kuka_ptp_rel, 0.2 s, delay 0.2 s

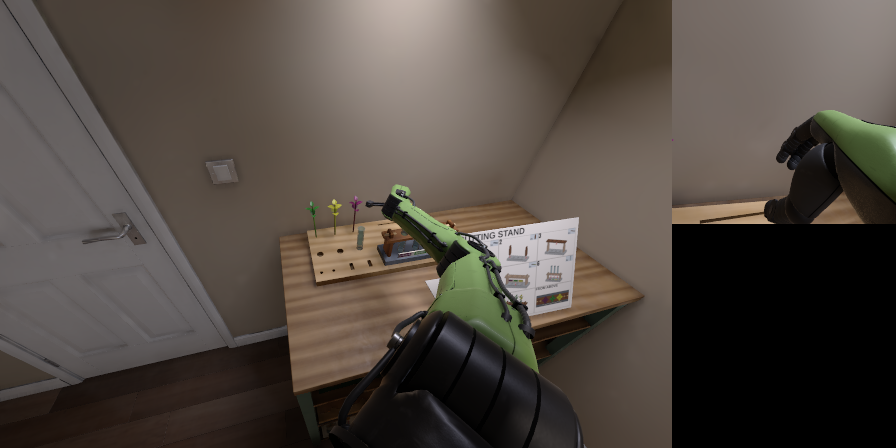R joints 7 62 60 -44 80, 443 -783 187, 23 -43 -87, 25 -84 48, 44, tips 15 17 124, 24 76 126, 6 77 125, -10 40 66. Torso joints 826. Base. Head -49 40. Camera 106 -64 731, 51 -57 -64, -75 -66 0

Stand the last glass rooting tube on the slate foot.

PTP_REL {A1 7.92, A2 -4.72, A3 0.93, A4 -13.98, A5 -4.17}
GRIP(44.4)
